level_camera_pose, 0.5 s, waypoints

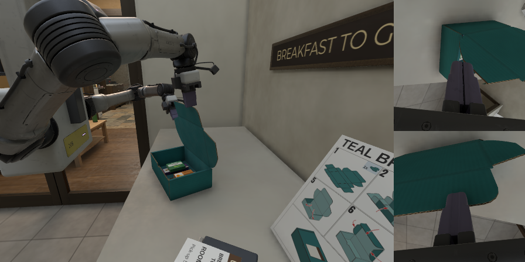R -23 95 617, 13 99 7, 45 0 -89, 0. L -113 212 911, 34 74 -57, 31 -67 -68, 0. Base. Camera 408, 0 30 95, 100 2 0
R494524404513599507545500411000 L472553478534574443531433432000 B500500500

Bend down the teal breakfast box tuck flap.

R488535401500600500545500411000
